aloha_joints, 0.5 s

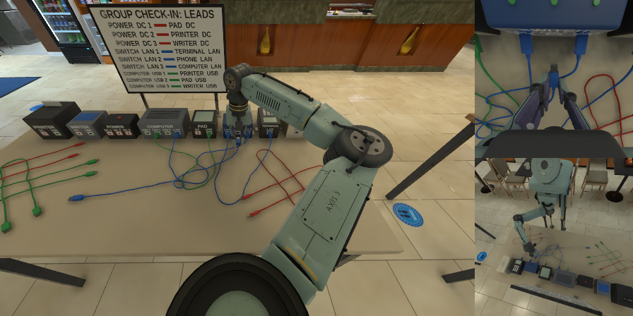R joints 49 99 -81 94 99 -97 46, 758 -5 854, 2 0 -100, 2 -100 0, 15. Torso joints 564. Base. Head 0 46. Camera 237 0 1294, 70 0 -72, 0 -100 0
[0.847, 1.734, -1.422, 1.649, 1.735, -1.694, 0.806, 0.12, 0.564, 0.000, 0.000, 0.000, -0.001, 0.801]

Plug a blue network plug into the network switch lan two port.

[0.790, 1.723, -1.442, 1.548, 1.699, -1.685, 0.753, 0.00, 0.563, 0.000, 0.000, 0.000, 0.001, 0.801]
